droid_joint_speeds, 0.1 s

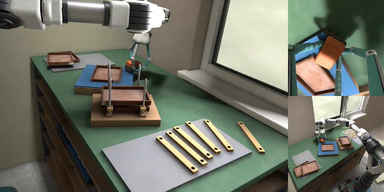R joints 57 88 -58 67 -81 85 -46, 441 -652 857, 4 13 -99, -91 -40 -9, 36, tips 0 -43 198, 6 14 195, -7 14 195. Torso joints 299. Base. Camera -730 -481 1290, 88 -17 -44, -15 -98 8

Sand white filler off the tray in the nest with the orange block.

[-0.19, 0.31, -0.12, 0.36, 0.25, -0.24, 0.03, 0.88, 0.000, 0.000, 0.000, 0.000, 0.000, 0.000, 0.000, 0.000, 0.000, 0.000, 0.000, 0.000, 0.00]
